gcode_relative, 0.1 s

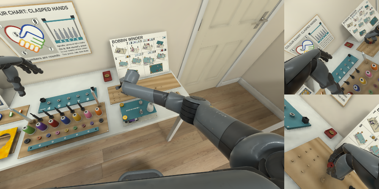R 673 67 17, 0 0 -100, 92 39 0, 15, tips 16 31 123, 25 62 124, 6 63 124, -13 41 61. L 480 400 324, 0 1 -100, -100 -1 0, 96, tips 17 13 122, 29 -106 123, 6 -107 125, -18 -107 121. Base. Head -5 52. Camera 125 -6 645, 61 -5 -79, -9 -100 0

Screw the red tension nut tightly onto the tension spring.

T1 G91 G1 X-0.4 Y0.1 Z4.4 A0.0 B0.0 C0.0 S0.9
T1 M100 (thumb) -0.5 -3.6 2.0
T1 M100 (index) 0.0 2.1 1.1
T1 M100 (middle) 0.0 2.0 1.1
T1 M100 (ring) 0.0 0.5 -1.5
